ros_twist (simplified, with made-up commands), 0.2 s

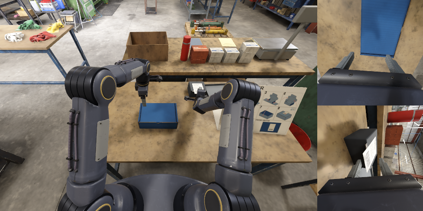R 720 -301 88, 91 -26 -34, 35 0 94, 50. L 577 80 175, 3 0 -100, -100 1 -3, 90. Base. Head 0 50. Camera 52 -1 736, 64 0 -77, 0 -100 0

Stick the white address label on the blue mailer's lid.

right_twist: {linear: {x: -0.002, y: 0.001, z: 0.000}, angular: {x: -0.02, y: -0.02, z: 0.00}}
right_gripper: {position: 0.050}
left_twist: {linear: {x: 0.000, y: 0.000, z: 0.000}, angular: {x: 0.00, y: 0.00, z: 0.00}}
left_gripper: {position: 0.090}
cmd_vel: {linear: {x: 0.000, y: 0.000}, angular: {z: 0.00}}
head: {pan: 0.00, tilt: 0.00}
